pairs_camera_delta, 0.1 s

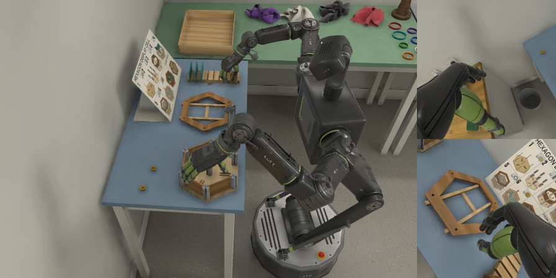R 108 -297 1902, 4 66 75, -94 28 -21, 15, tips 15 32 124, 24 62 126, 7 62 125, -10 40 66, -22 40 59. L -9 101 1144, 4 67 74, 100 -10 3, 96, tips 15 12 123, 21 -106 124, 4 -106 125, -13 -107 122, -28 -104 102. Base. Camera 2207, -3 -67 -75

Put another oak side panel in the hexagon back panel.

R: position x=+7 y=-40 z=+36 rotation rx=+0.2 ry=+5.4 rz=+5.9 thumb thumb_x=+0 thumb_y=+0 thumb_z=+1 index index_x=+0 index_y=+0 index_z=+0 middle middle_x=+0 middle_y=+0 middle_z=+0 ring ring_x=+0 ring_y=+1 ring_z=+0 little little_x=+0 little_y=+0 little_z=-1 | L: position x=+0 y=+0 z=+0 rotation rx=+0.1 ry=+0.0 rz=+0.0 | base forward=+0 left=+0 turn_left=+0.0
